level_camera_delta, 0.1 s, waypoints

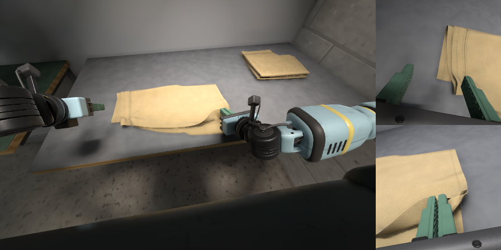R 141 390 345, -25 43 87, 96 0 28, 3. L -316 312 288, -11 71 70, 99 0 15, 71. Base. Head -9 54. Camera 1243, 0 81 58, 100 0 0

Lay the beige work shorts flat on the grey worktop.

R486502491500507500498 L500500500500500500500 B501500500 E500500
